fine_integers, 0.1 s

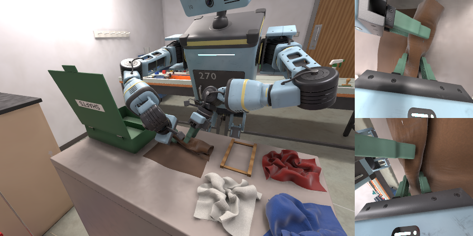R 421 -88 26, -64 0 -76, 76 -1 -64, 26. L 419 -23 31, 40 -35 -84, -90 1 -44, 35. Base. Camera 946 226 420, -78 -44 -44, -47 88 -5
42070,-8772,2587,-18226,-18088,6655,2602,41897,-2318,3054,-19837,21900,-8559,3494,0,0,0

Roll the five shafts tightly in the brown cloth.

41992,-8749,2540,-18156,-18099,6677,2162,42048,-2355,2970,-19826,21873,-8561,3276,-1,-1,0
